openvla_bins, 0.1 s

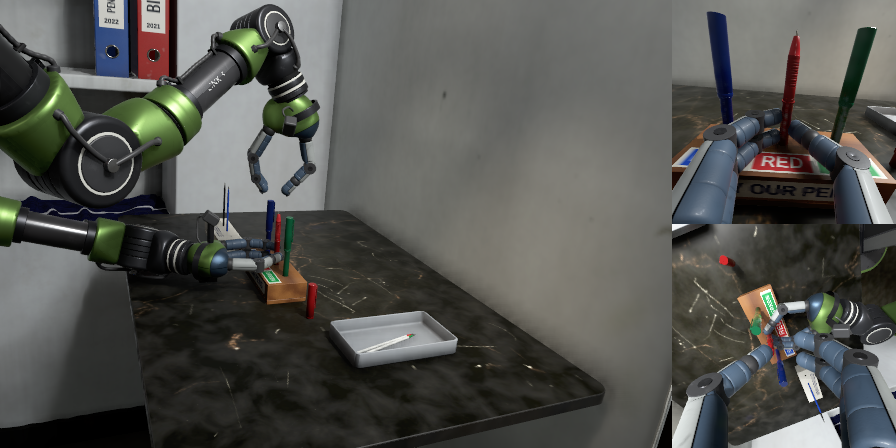R -101 -66 900, -25 91 32, -96 -19 -22, 22, tips 0 -20 145, 12 19 147, -12 19 146. L -115 57 986, 92 -3 40, 39 31 -87, 4, tips 0 12 145, 12 -9 147, -12 -10 146. Base. Camera 1161, 9 -95 -29

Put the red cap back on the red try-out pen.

135 143 124 125 132 125 45 128 128 128 128 128 128 128 128 128 128 128 128 128 128 128 0 128 128 128 128 128 128 128 128 128 128 128 128
